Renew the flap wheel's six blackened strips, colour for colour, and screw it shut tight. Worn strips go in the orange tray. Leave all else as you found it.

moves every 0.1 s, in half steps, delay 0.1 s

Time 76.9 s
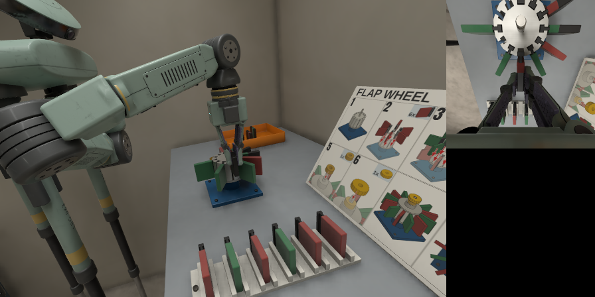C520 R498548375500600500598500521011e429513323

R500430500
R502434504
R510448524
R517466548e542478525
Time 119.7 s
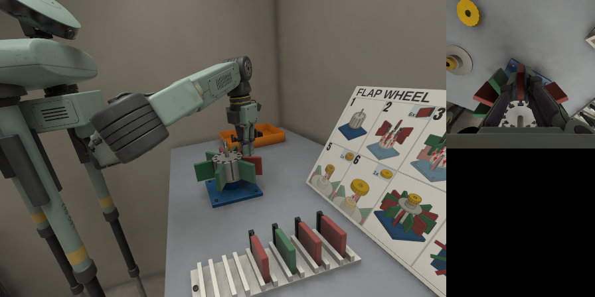C520 R509562409500600500568500427011e458518337

hold
hold
hold
hold
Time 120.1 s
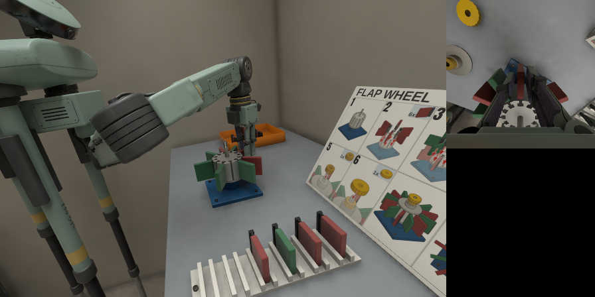C520 R509562409500600500568500427022e458518337

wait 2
R500490500
R500480500
R500462500
R500450496500500500503
R502446474500496500500
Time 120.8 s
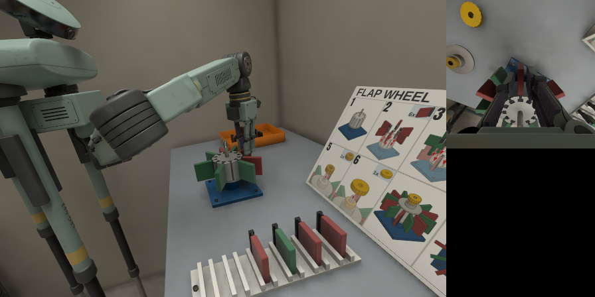C520 R509556409500600500568500427022e457514338

R505450446500488500500
R508466408500474500500e451492469
R510482378498460500500e439500459
R512494362498454500500e431498459
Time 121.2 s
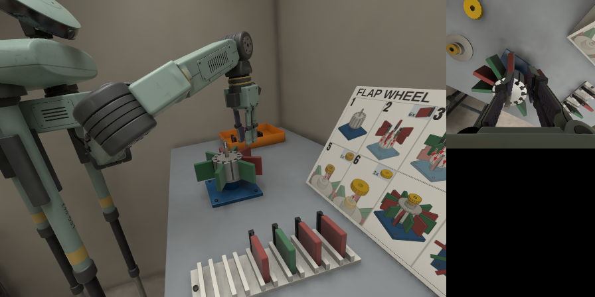C520 R510547395500600500577500436025e448513332

R512500360500452500500e435504463
R512504358500454500500e436498471
R512506358498456500500e444502475
R512508356498456500500e458502481
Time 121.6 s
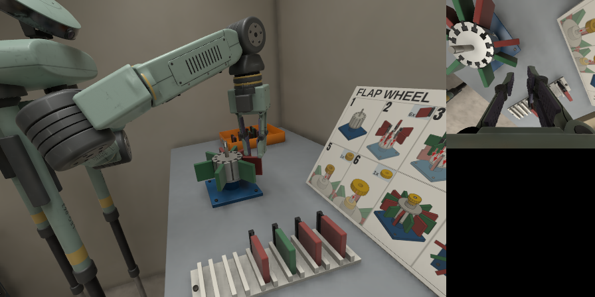C520 R512547365500600501594500466025e435513325

R512510358498454500500e466500487
R512518356498450500500e476510488
R512530366498448500500e488526488
R512554388498454500500e490522490
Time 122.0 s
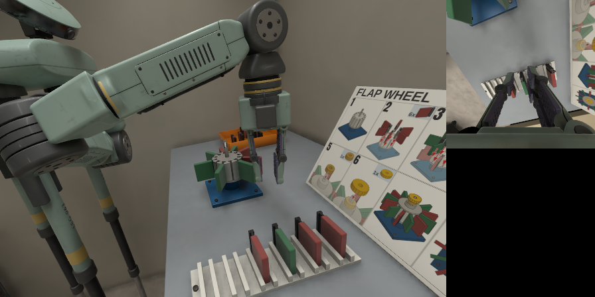C520 R515550336500600501600500499025e429516322

R509570416498462500500e488518492
R505566452498476498500e490520490
R502550480e492518492
R502524498e498510496
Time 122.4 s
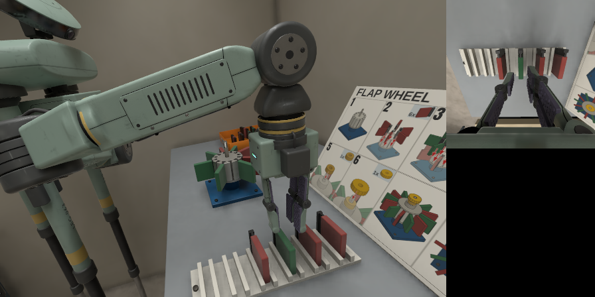C520 R516563320500600501598500521025e428520320

R502510502498498500500
R502500502
hold
R500502500
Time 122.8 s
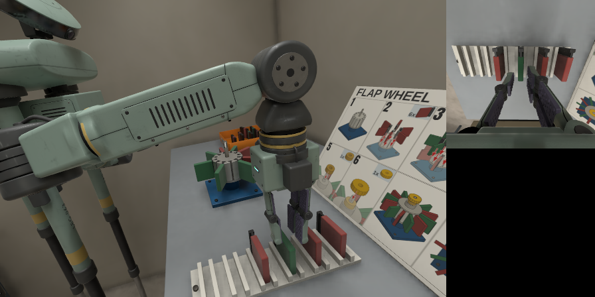C520 R516565320500600500597500522025e428521320

R500518500500502500500
R500536500
R500544500
R500540500
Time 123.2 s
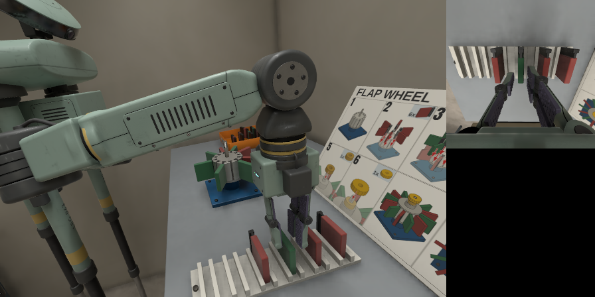C520 R516570320500600500598500522025e427524319

R500526500
hold
hold
R500498500500500500475
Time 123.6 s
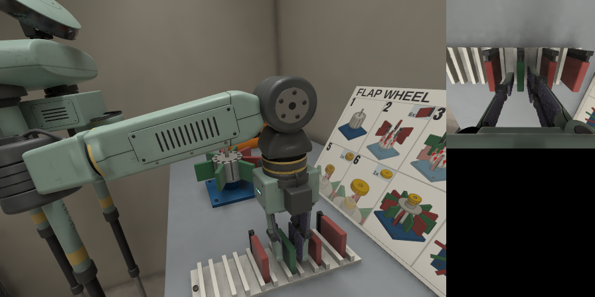C520 R516574320500600500598500522025e427525319

hold
hold
hold
hold
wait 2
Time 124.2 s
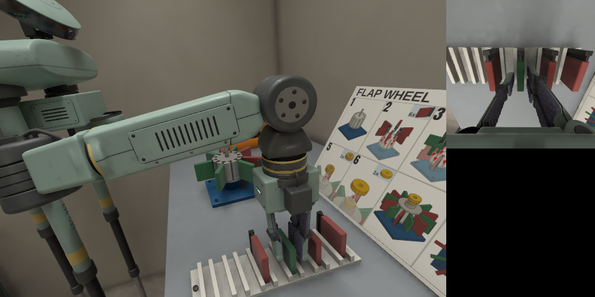C520 R516574320500600500598500522019e427525319

hold
hold
hold
hold
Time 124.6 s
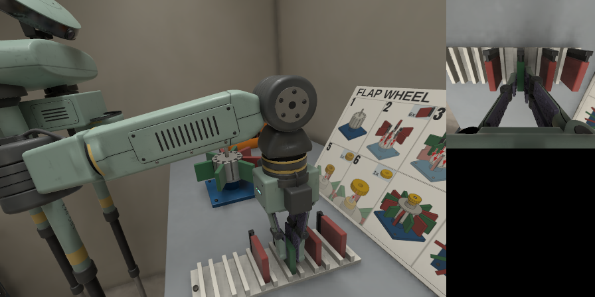C520 R516574320500600500598500522011e427525319

hold
R500492500
R500482500
R500466500
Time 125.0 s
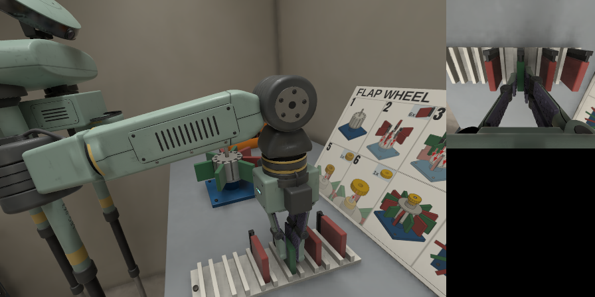C520 R516573320500600500598500522011e427524319

R500450502500498500500
R500424510500486500500
R500400524500470500500
R497398554500448500500
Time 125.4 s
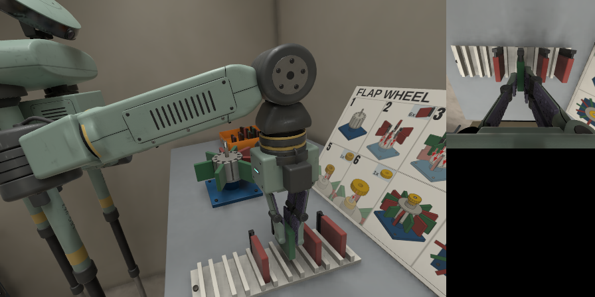C520 R516560322500600500596500528011e428517321

R497408582500432502500
R496434606500426502500
R496456626500424502500
R494476632500428502500
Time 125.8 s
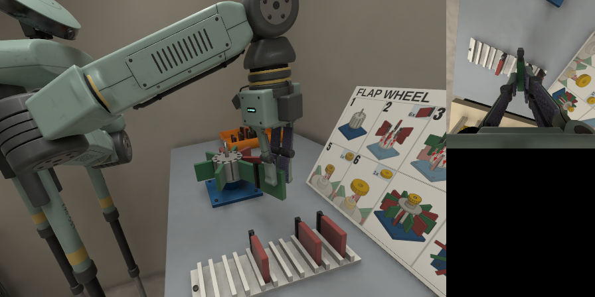C520 R516543340500600499572500569011e432511325

R494486636502432502500
R494490638502434502500
R494492638502434500500
R494496638502430500500e557496531
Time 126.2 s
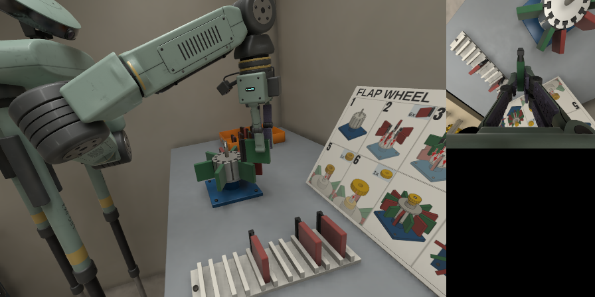C520 R514539368500600499531501595011e441511329

R494500634502430502500
R494512620502440502500
R496524598502456500500
R499530560502476500500
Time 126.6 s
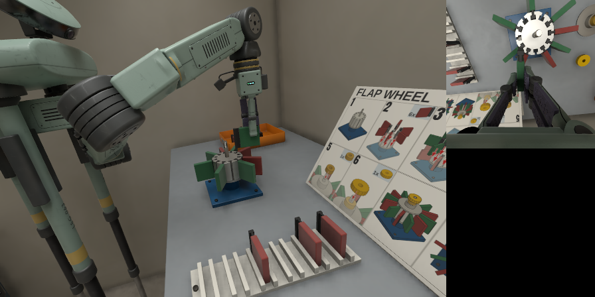C520 R513540394500600499486501599011e453511336

R500530528502490500500
R500520506
hold
R500500500
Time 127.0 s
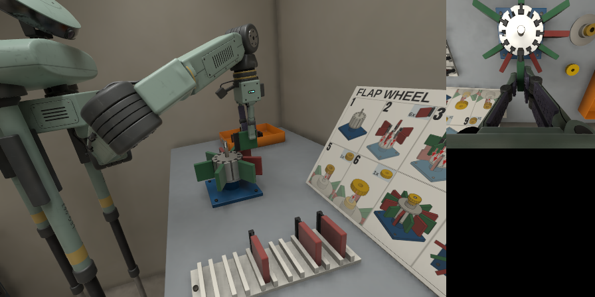C520 R513545399500600500478500598011e455514337

hold
hold
R504502502
R508504502
R508508502
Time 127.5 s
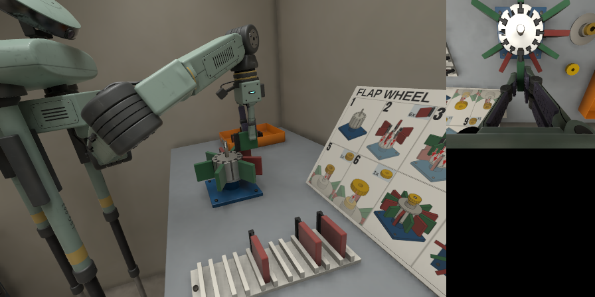C520 R514546400500600500478500598011e456514337

R504508500
R500508500
R500508500
R500510500
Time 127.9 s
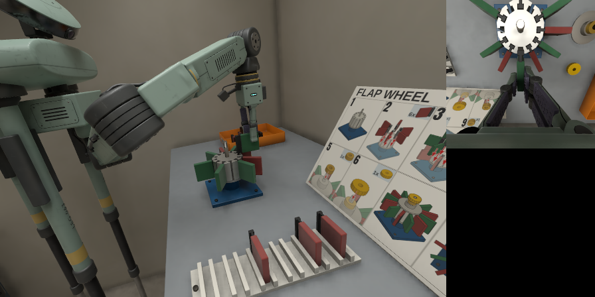C520 R514548400500600500478500598011e456515337

R500512498
R500512498
R500512500
R500512500
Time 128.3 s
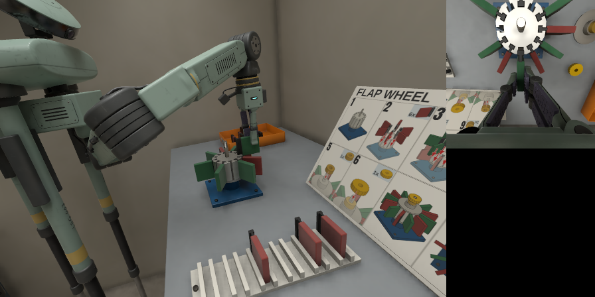C520 R514550400500600500479500598011e456516336

R500512500
R500510500
R500510500
R500510500
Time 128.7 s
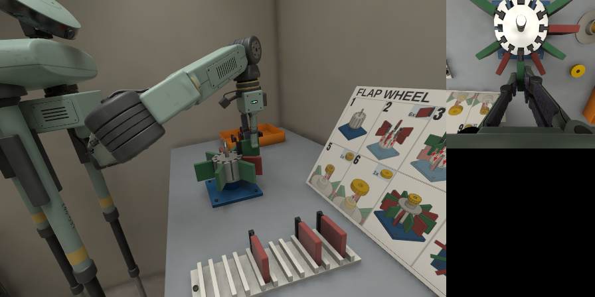C520 R514552400500600500478500598011e456517336

R500512500
R500512500
R500510500
R500510500
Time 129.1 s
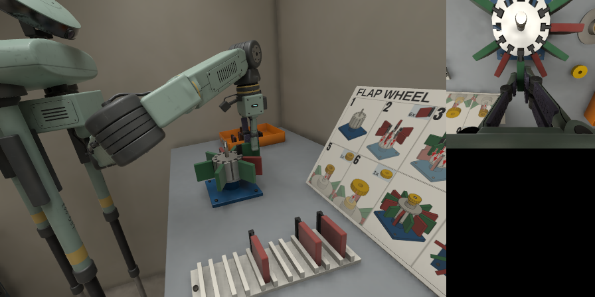C520 R514555400500600500479500598011e456518335

R500512500
R500512500
R500512500
R500512500
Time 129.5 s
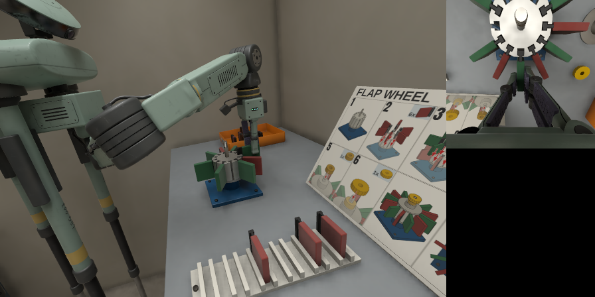C520 R514557400500600500479500598011e456520335

R500512500
R500510500
R500510500
R500512500
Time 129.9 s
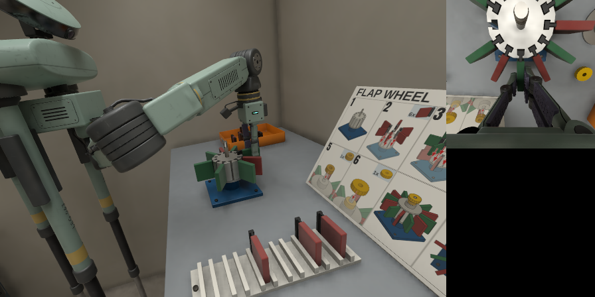C520 R514559400500600500479500598011e456521334

R500512500
R500510500
R500510500500502500511
R500508500
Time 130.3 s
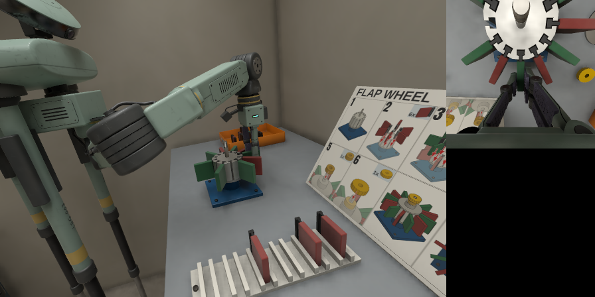C520 R514562400500600500479500598012e456522334

R500504500500500500500
hold
hold
hold
R500490500e496490500
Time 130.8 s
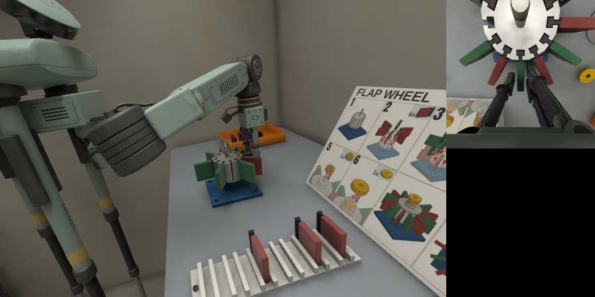C520 R514562400500600500479500598022e456522334

R500480500e496480504
R500462500e498478506
R500450496500502500503
R496446478500508500500
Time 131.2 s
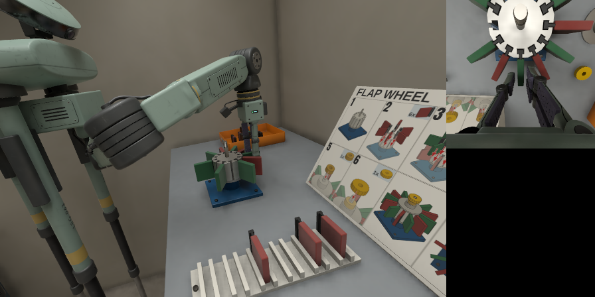C520 R514555399500600500479500598023e456518335

R495452452500516500500
R491464416500538500500
R488480390500558500500
R484494374500568500500
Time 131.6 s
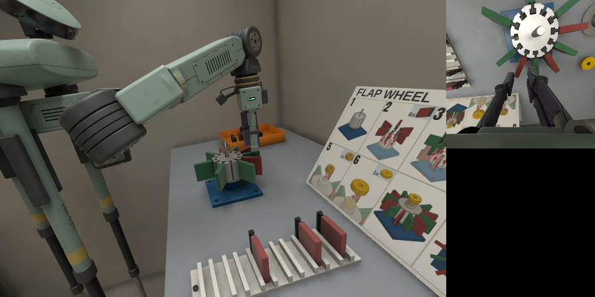C520 R512548384500600500504500600025e446515330

R484500364498572500500
R484504360498572500500e421494469
R484504364500570500500e428492477
R484506364500570500500
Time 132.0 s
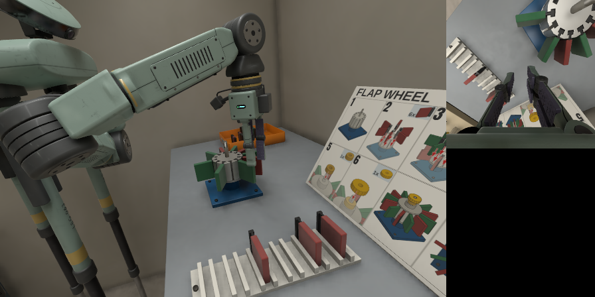C520 R509548355500600500554500584025e429514323

R484510364498572500500
R486524364498576500500
R486536374498576500500
R490554400498564500500
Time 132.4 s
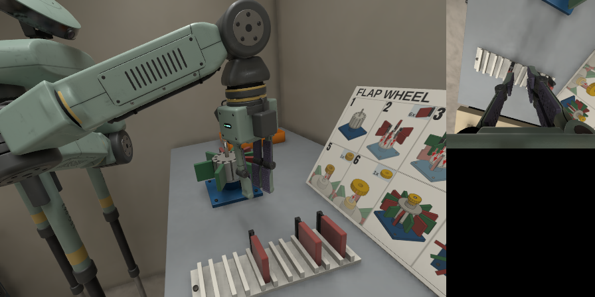C520 R506552328500600500589500545025e419516320

R493564430498550500500
R497560464500530500500
R498544486500512500500
R500522498
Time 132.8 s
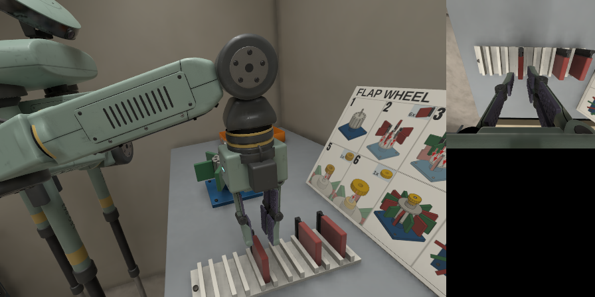C520 R505564318500600501598500522025e416521318

R500508500498500500500
hold
hold
R500518500
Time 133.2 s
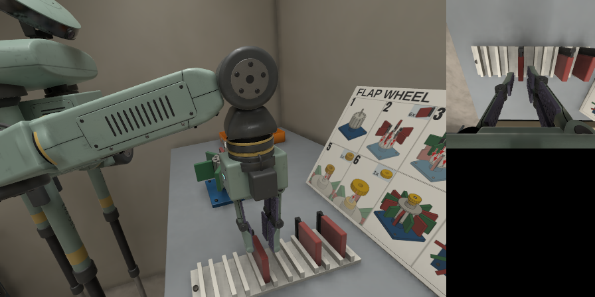C520 R505565318500600500598500522025e416521317

R500536500
R500546500500502500500
R502540500
R500526500
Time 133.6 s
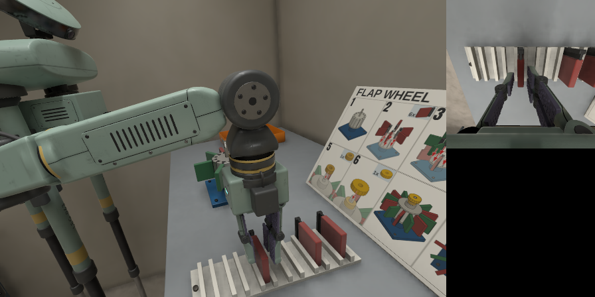C520 R505573318500600500598500521025e416525316

hold
hold
R500498502500500500475
hold
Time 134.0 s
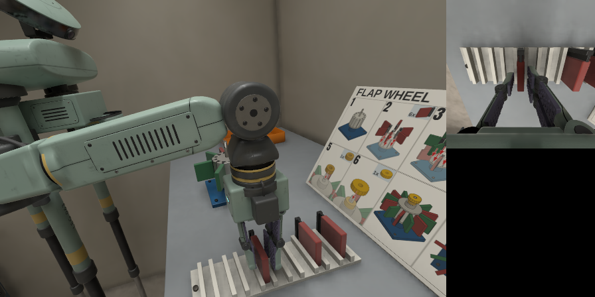C520 R505574318500600500598500521024e415526316

hold
hold
hold
hold
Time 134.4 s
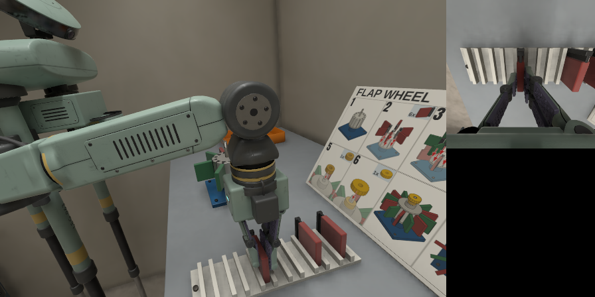C520 R505574318500600500598500521012e415526316

hold
hold
hold
hold
R500494500
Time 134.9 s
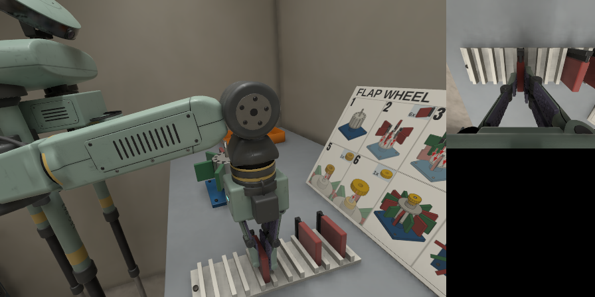C520 R505574318500600500598500521011e415526316

R500484500
R500466500
R500448502
R498416512
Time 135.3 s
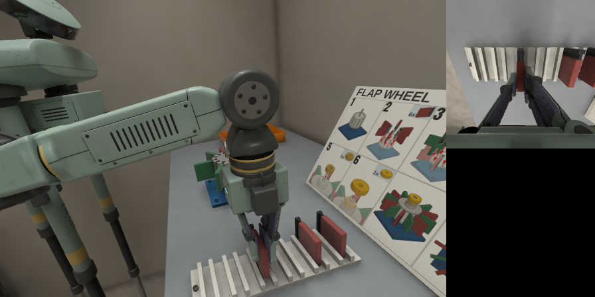C520 R505567318500600500598500521011e416522317

R498392528
R493388562
R488404596
R486432622
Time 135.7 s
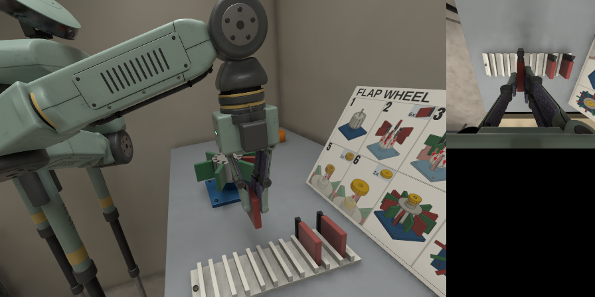C520 R503546330500600499598500521011e417511321

R484458634
R484478640e524490508
R484490642e534496509
R484506634e544508507
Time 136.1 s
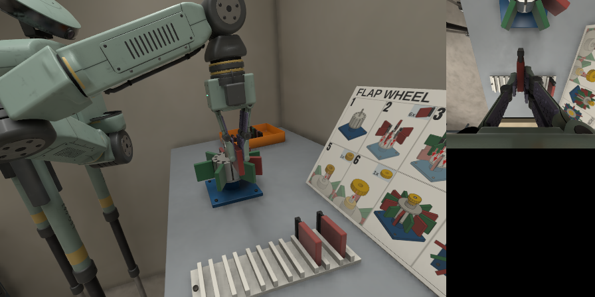C520 R500539359500600499598500521011e422506324

R486518618
R491528578
R495532540
R498524512
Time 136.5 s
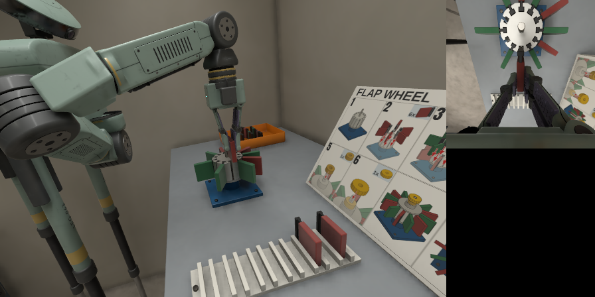C520 R498544376500600499598501521011e428507325

hold
hold
hold
R502502498
R504504494500498500500
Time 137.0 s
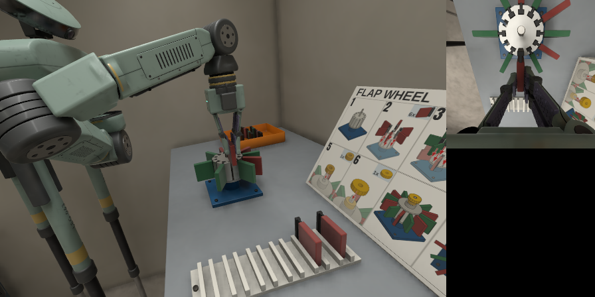C520 R498545376500600500598500521011e428508325

R504506494
R502506496
R500508498
R500510500
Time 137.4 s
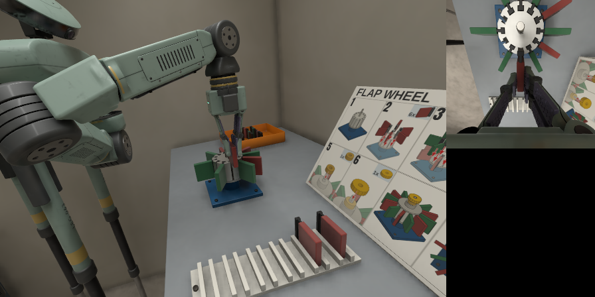C520 R498546375500600500598500522011e428509324

R500510500
R500510500
R500512500
R500512500
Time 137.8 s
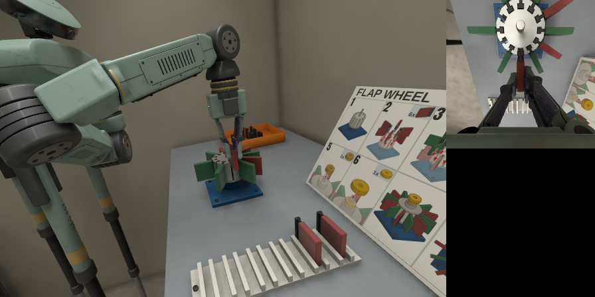C520 R498549375500600500598500522011e428510324

R500512500
R500512500
R500512500
R500510500
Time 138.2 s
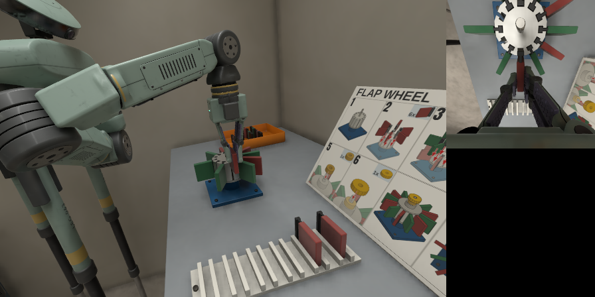C520 R498551375500600500598500522011e428511323

R500510500
R500512500
R500512500
R500510500
